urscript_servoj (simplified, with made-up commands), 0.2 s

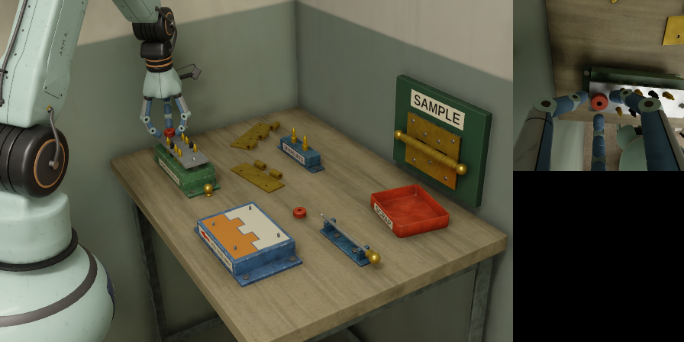R joints -41 24 108 -8 43 162, 339 309 90, -1 0 -100, -43 -90 1, 38, tips 0 -27 146, 24 13 146, -23 14 146. Torso joints 269. Base. Camera -117 -1009 728, 40 78 -49, 87 -49 -6
servoj([-0.7213, 0.4107, 1.8768, -0.1360, 0.7587, 2.8305])
rq_move(186)
set_thumb([0.000, -0.027, 0.146])
set_index([0.024, 0.013, 0.146])
set_middle([-0.023, 0.014, 0.146])
set_torso([0.269])
set_base([0.000, 0.000, 0.0000])

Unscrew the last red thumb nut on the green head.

servoj([-0.7209, 0.4109, 1.8768, -0.1345, 0.7576, 2.8305])
rq_move(185)
set_index([0.024, 0.014, 0.146])
set_middle([-0.024, 0.014, 0.146])
set_base([0.000, 0.000, 0.0001])
